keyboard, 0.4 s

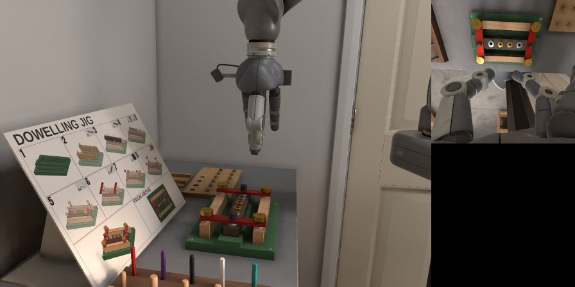R 92 172 768, -1 100 0, 21 0 98, 33, tips 0 -29 175, 30 124 157, 0 27 178, -30 125 157. Base. Camera 1243, 0 23 97, 100 -2 0

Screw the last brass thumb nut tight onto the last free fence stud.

> d7 w4
